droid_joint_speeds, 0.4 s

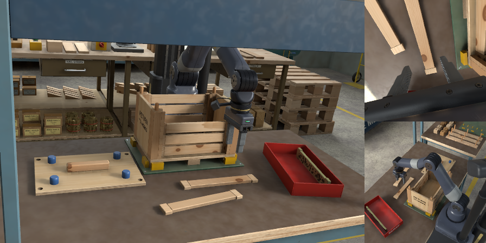R joints 1 47 66 1 67 -94, 604 -10 135, -1 1 -100, -100 -4 0, 60. Torso joints 481. Base. Camera 1649 -642 635, -87 36 -34, 35 93 10

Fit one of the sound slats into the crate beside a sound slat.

[0.03, 0.00, 0.00, 0.00, 0.00, 0.04, 0.45, 0.000, 0.000, 0.000, 0.000]
